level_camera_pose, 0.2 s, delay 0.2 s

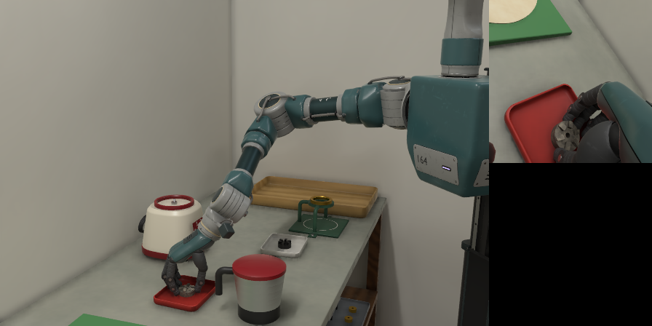R -134 560 1099, 0 100 1, -99 0 -14, 31, tips 15 23 124, 21 70 125, 4 69 125, -13 64 122, -28 66 109. Base. Camera 579, 0 23 97, 100 0 0
R466640525500600501401500486031t500500500i500500500m500500500r500500500l500500500 B500500500

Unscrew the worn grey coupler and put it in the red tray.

R466640525500600501401500486016t502515496i499491498m500497499
